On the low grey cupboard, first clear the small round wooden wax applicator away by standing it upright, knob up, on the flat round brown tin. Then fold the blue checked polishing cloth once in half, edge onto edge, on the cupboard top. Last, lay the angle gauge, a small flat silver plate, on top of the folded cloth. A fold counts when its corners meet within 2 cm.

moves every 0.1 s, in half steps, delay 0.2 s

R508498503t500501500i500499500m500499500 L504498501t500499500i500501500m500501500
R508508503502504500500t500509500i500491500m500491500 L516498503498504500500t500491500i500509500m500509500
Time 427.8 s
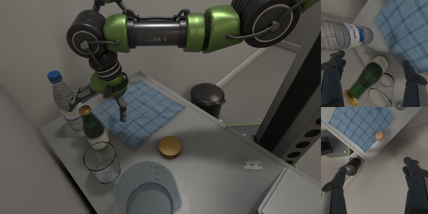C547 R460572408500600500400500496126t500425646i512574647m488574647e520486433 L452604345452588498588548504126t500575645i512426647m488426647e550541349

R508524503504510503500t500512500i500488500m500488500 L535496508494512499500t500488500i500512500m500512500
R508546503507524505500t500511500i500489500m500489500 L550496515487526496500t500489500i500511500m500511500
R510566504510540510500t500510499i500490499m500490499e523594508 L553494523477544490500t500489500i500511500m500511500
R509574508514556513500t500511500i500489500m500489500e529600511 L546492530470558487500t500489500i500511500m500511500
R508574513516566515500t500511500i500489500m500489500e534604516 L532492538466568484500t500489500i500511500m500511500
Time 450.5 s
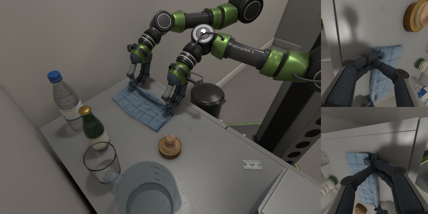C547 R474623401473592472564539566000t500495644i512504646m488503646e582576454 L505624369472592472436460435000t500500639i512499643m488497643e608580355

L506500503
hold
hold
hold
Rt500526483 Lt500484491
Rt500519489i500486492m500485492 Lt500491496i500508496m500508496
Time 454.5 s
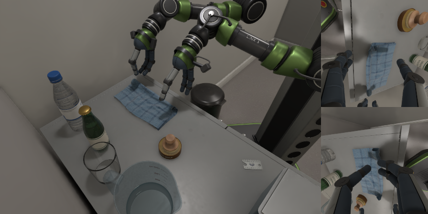C547 R476611403473592472564539566015t500484645i512515647m488515647e585577455 L508612372472592472436461434126t500572647i512430648m488429648e608580355

R502498500 L502498498t500496500i500503500m500503500
R502498502 L509494493502498498500t500488500i500511500m500511500
R501496506 L516490487505496497500i500511500
R500496510 L529486474509494493500t500490499i500510499m500510499
R502496514 L536484466512492492500t500490499i500510499m500510499
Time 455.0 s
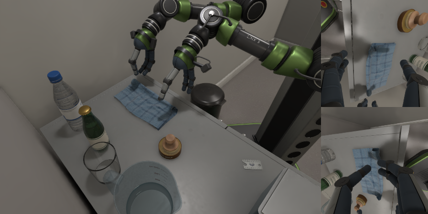C547 R476611404473592472564539566015t500484645i512515647m488515647e585577455 L509611371473592473436462433112t500565646i512436647m488436647e609580355

R501496518 L546484453514490490500t500489500i500511500m500510500
R503494521 L556486443516488491500t500488500i500512500m500511500
R500494522 L562490433516486491500t500488498i500512498m500512499
R500494524 L565494428516484491500t500488494i500512495m500511496
R500494524 L565502426514484490500t500487489i500512489m500512491
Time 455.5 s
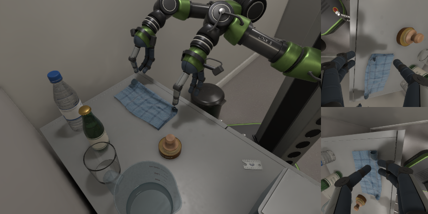C547 R476611407473592472564539566015t500484645i512515647m488515647e586577456 L519608362481596481439473426080t500549645i512452646m488451647e616580351

R502492525 L565508426513484492500t500487486i500513486m500513485
R500492522 L563514426512484492500t500488489i500511489m500512488
R500492522 L563516426512484492500t500491494i500509494m500510492
R500492522 L563516426509484493500t500496498i500502499m500502500
R502492525 L563516426509484493500t500497499i500503499m500503499
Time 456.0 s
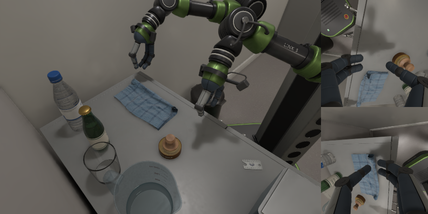C547 R476609412473592472564539566015t500484645i512515647m488515647e586578457 L532610346489599489446485417042t500530630i512471631m488471631e629579348

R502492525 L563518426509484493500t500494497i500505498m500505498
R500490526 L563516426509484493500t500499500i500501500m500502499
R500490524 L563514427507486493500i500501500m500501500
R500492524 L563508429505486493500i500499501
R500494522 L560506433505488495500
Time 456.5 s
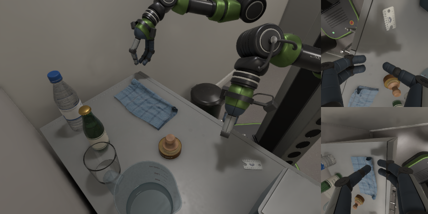C547 R476608418473592472564539566015t500484645i512515647m488515647e586578458 L546614329495600496457495410035t500527629i512474631m488474631e640577354

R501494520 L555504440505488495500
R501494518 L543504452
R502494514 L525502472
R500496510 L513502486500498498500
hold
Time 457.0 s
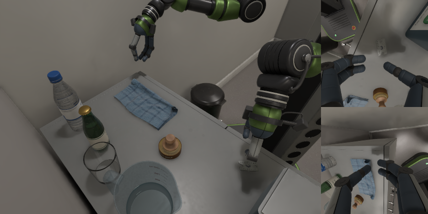C547 R476607421473592472564539566015t500484645i512515647m488515647e586578459 L555615318498600499462498408036t500527629i512474631m488474631e643575362

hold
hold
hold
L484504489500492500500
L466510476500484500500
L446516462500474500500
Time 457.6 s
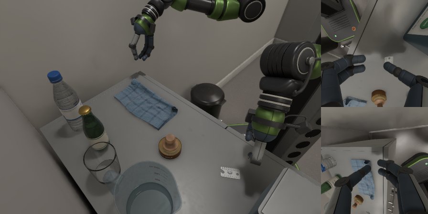C547 R476607422473592472564539566015t500484645i512515647m488515647e586578459 L554615318499600499463499407036t500527629i512474631m488474631e642575362

L439518455500470500500
L444516460500474500500
L459512469500480500500
L477506482500488500500
hold
